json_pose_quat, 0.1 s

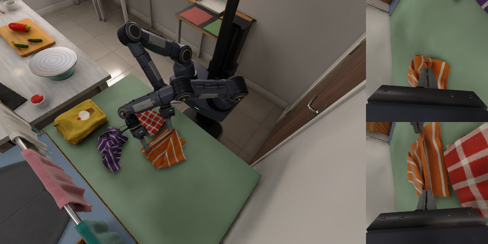R 406 34 849, 39 66 -64, -9 -67 -74, 2. L 583 23 849, 16 73 -66, -5 -66 -75, 2. Base. Camera 773 366 1747, -43 -29 -86, -65 75 7
{"right": {"position": [0.406, 0.034, 0.849], "rotation": [0.390, -0.898, 0.119, -0.165], "gripper": 0.002}, "left": {"position": [0.583, 0.023, 0.849], "rotation": [0.406, -0.910, 0.056, -0.064], "gripper": 0.002}, "base": [0.000, 0.000, 0.000]}

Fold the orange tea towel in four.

{"right": {"position": [0.402, 0.020, 0.823], "rotation": [0.390, -0.899, 0.118, -0.159]}, "left": {"position": [0.585, 0.009, 0.824], "rotation": [0.404, -0.910, 0.058, -0.067]}}
